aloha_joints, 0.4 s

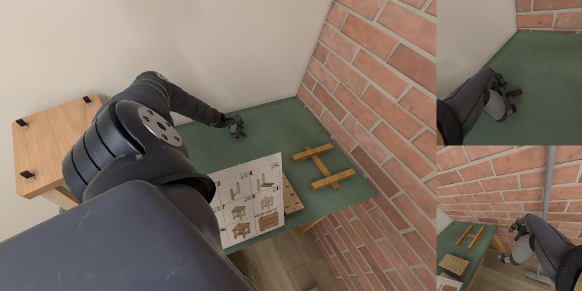R joints -6 48 -2 125 55 -47 57, 476 -212 305, 16 74 -65, 98 -22 0, 37, tips 15 11 124, 15 82 126, 6 44 74, -10 41 66, -21 39 60. L joints 34 63 -84 58 65 5 64, 498 530 21, 24 -36 -90, -83 -55 0, 4, tips 18 -33 107, 18 -59 108, 6 -44 66, -10 -42 59, -21 -40 54. Torso joints 810. Base. Head 58 54. Camera 89 62 772, 31 50 -81, 85 -52 0
[0.587, 1.095, -1.465, 1.018, 1.132, 0.096, 1.117, 0.04, 0.018, -0.033, 0.107, 0.018, -0.059, 0.108, 0.006, -0.044, 0.066, -0.010, -0.042, 0.059, -0.021, -0.040, 0.054, -0.108, 0.846, -0.039, 2.186, 0.968, -0.825, 0.989, 0.39, 0.015, 0.011, 0.124, 0.015, 0.082, 0.126, 0.006, 0.044, 0.074, -0.010, 0.041, 0.066, -0.021, 0.039, 0.060, 0.810, 0.000, 0.000, 0.000, 1.020, 0.942]

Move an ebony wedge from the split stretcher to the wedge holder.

[0.561, 1.132, -1.400, 1.076, 1.146, 0.058, 1.077, 0.01, 0.018, -0.035, 0.105, 0.019, -0.056, 0.107, 0.006, -0.044, 0.067, -0.010, -0.042, 0.059, -0.021, -0.040, 0.054, -0.108, 0.846, -0.039, 2.187, 0.967, -0.825, 0.990, 0.38, 0.015, 0.011, 0.124, 0.015, 0.082, 0.126, 0.006, 0.044, 0.073, -0.010, 0.041, 0.066, -0.021, 0.039, 0.060, 0.810, 0.000, 0.000, 0.000, 1.017, 0.942]
